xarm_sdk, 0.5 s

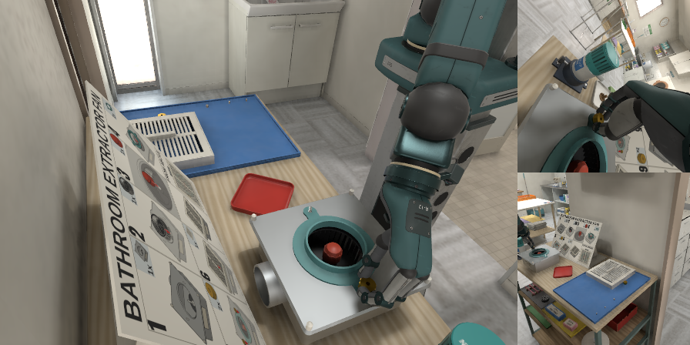R 571 400 103, 30 -15 -94, 47 88 1, 14, tips 14 32 124, 21 62 125, 4 60 124. Base. Camera 837 544 496, -38 -67 -64, -89 45 5
arm.set_servo_cartesian([570.8, 400.4, 102.9, 179.2, 19.5, 151.6])
arm.set_gripper_position(126)
arm.move_thumb(13.6, 31.7, 123.7)
arm.move_index(21.2, 61.6, 125.1)
arm.move_middle(4.1, 60.2, 123.7)
base.move(0.0, 0.0, 0.0)

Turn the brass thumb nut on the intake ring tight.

arm.set_servo_cartesian([572.8, 397.7, 102.0, 181.6, -20.4, 99.2])
arm.set_gripper_position(3)
arm.move_thumb(16.7, 43.8, 120.1)
arm.move_index(21.1, 52.8, 122.4)
arm.move_middle(4.1, 58.4, 123.3)
